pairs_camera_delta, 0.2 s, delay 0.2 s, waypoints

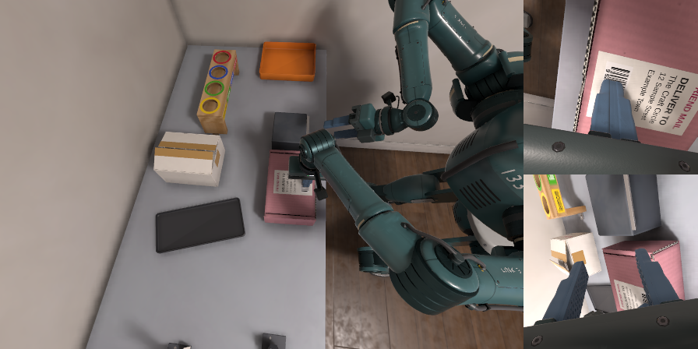R 201 -126 694, -72 2 69, 65 36 67, 50. L 131 24 726, 5 41 91, -100 -5 8, 0. Base. Camera 756, -5 -42 -91

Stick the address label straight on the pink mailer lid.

R: position x=+0 y=+1 z=+1 rotation rx=+0.0 ry=-0.1 rz=-0.2 | L: position x=-1 y=-8 z=-18 rotation rx=+0.0 ry=+0.3 rz=-0.1 grip=+40 | base forward=+1 left=+0 turn_left=+0.0
